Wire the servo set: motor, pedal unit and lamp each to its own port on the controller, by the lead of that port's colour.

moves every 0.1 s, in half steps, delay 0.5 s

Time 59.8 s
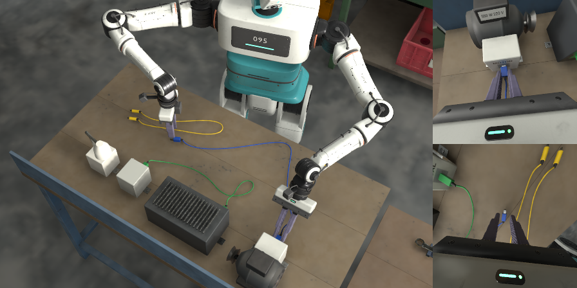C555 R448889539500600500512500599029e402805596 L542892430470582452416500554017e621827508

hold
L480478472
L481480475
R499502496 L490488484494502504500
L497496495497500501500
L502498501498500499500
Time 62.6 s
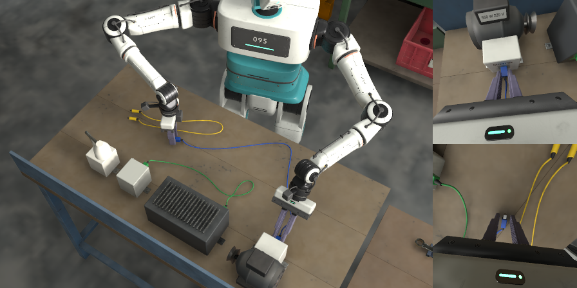C555 R448901539499600500511500599029e403810593 L541892429469582452416500554017e621827508

hold
R501478498496498499500 L509482511
R506456494492494497500 L513462525502500501503
R523450476485486495500 L503450547504504506500
R542458457479480493500e503484492 L488452568511508512500e540476513
R555468442477476492500 L472462579519510519500
R564476435475476494500 L458472587523514525500
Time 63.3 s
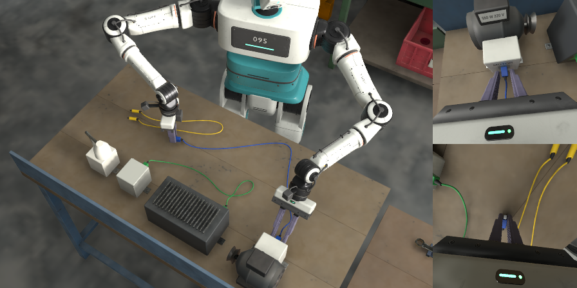C555 R448901539499600500511500599012e403810593 L541892429469582452416500554030e621827508

R567480432473476493500 L451474589523516527500
R568480434472474491500 L451474591523516525500
R566480433472474491500 L451474591525514525500
R566480433473474491500 L451472591525514527500
R568478434473476491500e514500465 L453472590523516527500
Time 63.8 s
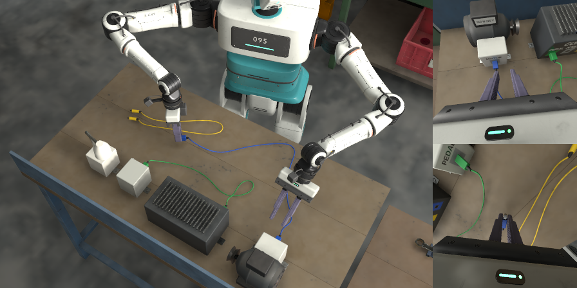C555 R456889531505599485497515599012e402806593 L540881444460583460419489557033e630822511

R568478436473476491500 L453474590523516527500
R568478436471474492500 L451476585525514527500
R568478436471474492500 L450484574523514525500
R568476436473476491500 L455500548517512518500
R564478439475476492500 L463512522512508515500e479520493
